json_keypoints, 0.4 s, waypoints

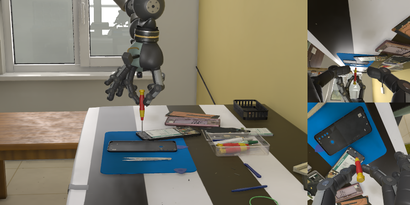R 344 60 806, -7 7 -100, -89 45 9, 6, tips 0 -12 144, 23 78 145, 0 11 146, -23 78 145. L 348 270 788, 0 -71 -71, 100 0 0, 29, tips 0 24 129, 23 -102 129, 0 -23 131, -23 -103 129. Base. Camera 321 -1054 1051, 4 97 -22, 100 -4 0
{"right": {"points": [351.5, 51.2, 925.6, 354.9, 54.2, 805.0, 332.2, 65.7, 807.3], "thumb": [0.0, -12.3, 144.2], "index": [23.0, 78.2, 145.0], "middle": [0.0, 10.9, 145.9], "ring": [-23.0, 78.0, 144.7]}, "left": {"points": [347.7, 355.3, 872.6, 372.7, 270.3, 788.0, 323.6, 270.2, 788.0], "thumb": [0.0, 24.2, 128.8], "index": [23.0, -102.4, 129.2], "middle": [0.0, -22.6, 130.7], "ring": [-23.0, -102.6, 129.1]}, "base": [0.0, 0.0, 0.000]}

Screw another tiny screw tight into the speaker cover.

{"right": {"points": [354.4, 63.5, 926.1, 350.7, 65.8, 805.7, 332.8, 57.0, 807.8], "thumb": [0.0, 5.8, 135.8], "index": [23.0, 77.9, 145.1], "middle": [0.0, -18.4, 129.6], "ring": [-23.0, 78.3, 144.6]}, "left": {"points": [347.8, 355.0, 872.9, 372.7, 270.2, 788.1, 323.6, 270.0, 788.0], "thumb": [0.0, 24.1, 128.8], "index": [23.0, -101.6, 130.0], "middle": [0.0, -22.7, 130.7], "ring": [-23.0, -102.6, 129.2]}}
